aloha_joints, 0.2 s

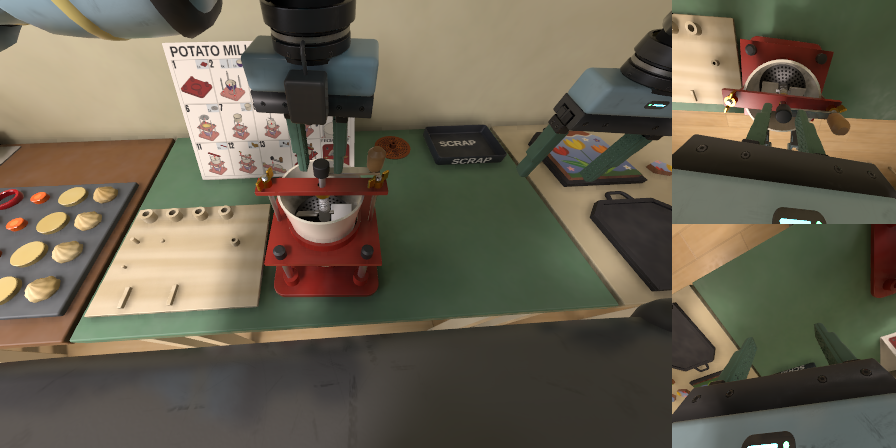R joints 139 69 -89 116 -74 105 -120, 420 -347 224, 0 -1 -100, 18 98 -1, 81. L joints 138 14 -82 98 111 -99 -103, 421 0 258, -1 -1 -100, -17 -98 1, 34. Torso joints 382. Base. Head -4 56. Camera 194 -5 452, 55 -4 -83, -7 -100 0
[2.411, 0.236, -1.434, 1.705, 1.936, -1.725, -1.794, 0.31, 2.432, 1.199, -1.550, 2.028, -1.294, 1.835, -2.097, 0.74, 0.382, 0.000, 0.000, 0.000, -0.065, 0.984]

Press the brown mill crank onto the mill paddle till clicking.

[2.430, 0.229, -1.416, 1.681, 1.954, -1.750, -1.801, 0.31, 2.432, 1.200, -1.550, 2.029, -1.294, 1.835, -2.096, 0.74, 0.382, 0.000, 0.000, 0.000, -0.065, 0.982]
